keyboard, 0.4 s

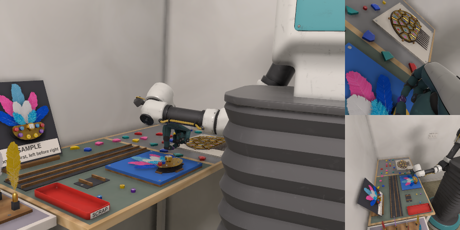R 14 330 1146, 0 100 0, 57 -1 82, 3, tips 18 33 106, 18 58 108, 7 44 67, -10 41 60, -22 41 54. Base. Camera 391, 1 18 98, 100 -4 0

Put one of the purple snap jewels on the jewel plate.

> x3 B -3 81 -1.4
